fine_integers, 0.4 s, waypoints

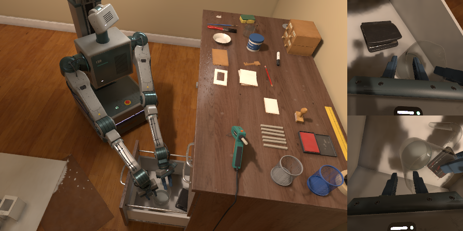R 851 -207 202, 26 14 -96, 21 96 20, 34. L 860 -94 201, 66 -22 -72, 5 -94 33, 34. Camera 1277 -506 1583, -46 44 -77, 62 78 7
85115,-20723,20176,3403,28689,2540,3433,86031,-9425,20072,26593,2400,9809,3448

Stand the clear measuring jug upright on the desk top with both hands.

85112,-20695,19944,3405,28696,2537,3433,86024,-9376,19884,26589,2397,9825,3448
